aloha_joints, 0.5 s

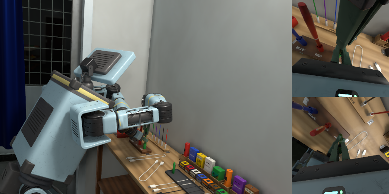R joints 127 17 -95 89 -83 87 -157, 517 -35 130, 0 0 -100, 76 -65 0, 9. L joints 128 0 -117 109 39 -89 124, 518 -35 77, 82 4 -56, 5 -100 -1, 9. Torso joints 376. Base. Camera -399 -1254 678, 58 79 -21, 82 -57 9
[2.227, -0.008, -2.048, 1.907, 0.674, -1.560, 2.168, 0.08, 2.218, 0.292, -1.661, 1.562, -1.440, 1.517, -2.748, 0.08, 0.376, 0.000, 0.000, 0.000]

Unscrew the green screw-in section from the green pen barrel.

[2.227, -0.010, -2.050, 1.904, 0.679, -1.560, 2.163, 0.00, 2.215, 0.290, -1.659, 1.557, -1.441, 1.519, -2.791, 0.22, 0.377, 0.000, 0.000, 0.000]
